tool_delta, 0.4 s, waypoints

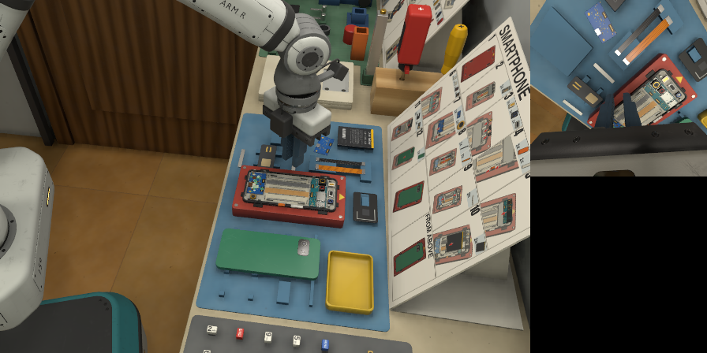R 61 624 645, 0 100 0, 69 0 -73, 14. Base. Camera 681, 1 72 69, 100 -2 0

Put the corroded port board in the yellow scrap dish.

R445491500499499565500 B500500500
